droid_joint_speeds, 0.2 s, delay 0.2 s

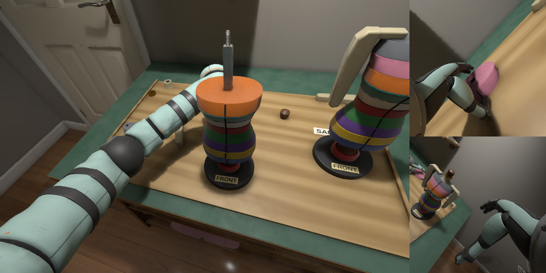R joints 111 117 -39 111 143 -108 61, 421 -373 407, 18 2 -98, 98 8 18, 81, tips 13 -20 98, 18 98 99, 3 99 100. L joints 77 30 -36 63 52 -66 51, 770 107 13, 18 -11 -98, -97 13 -19, 81, tips 12 -9 92, 20 -107 94, 4 -112 99. Torso joints 110. Base. Head 18 31. Camera 242 27 444, 60 27 -75, 30 -95 -10

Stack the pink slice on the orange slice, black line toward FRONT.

[0.00, 0.00, 0.00, 0.00, 0.00, 0.00, 0.00, 0.00, 0.000, 0.000, 0.000, 0.000, 0.000, 0.000, 0.000, 0.000, 0.000, 0.00, 0.00, 0.00, 0.00, 0.00, 0.00, 0.00, 0.12, 0.000, 0.000, 0.000, -0.003, 0.073, 0.030, -0.003, 0.072, 0.028, 0.000, 0.000, 0.000, 0.00, 0.00, 0.00]
